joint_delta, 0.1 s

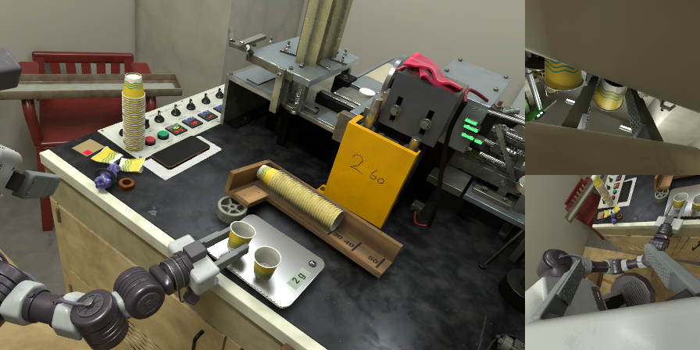R joints 113 29 -47 129 -67 27 -27, 312 55 395, 2 76 -65, 92 -26 -28, 104. L joints 13 -1 -22 97 57 -12 -14, 634 274 53, 84 54 5, -54 84 0, 45. Torso joints 574. Camera 491 -318 683, 21 77 -60, 98 -13 18

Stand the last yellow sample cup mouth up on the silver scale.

L494500500490497510511499
